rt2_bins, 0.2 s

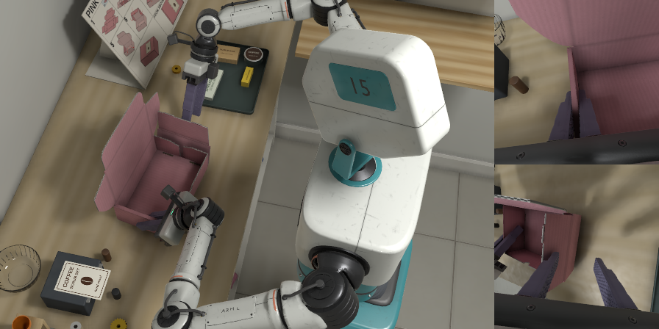R 517 -263 937, 4 52 -86, -6 -85 -52, 63. L 540 38 852, 71 -5 -71, -7 -100 1, 8. Base. Camera 83 718 2399, 14 -51 -85, -95 -30 2

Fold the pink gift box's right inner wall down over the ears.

0 127 152 130 124 127 128 129 126 130 128 129 128 128 255 128 128 128
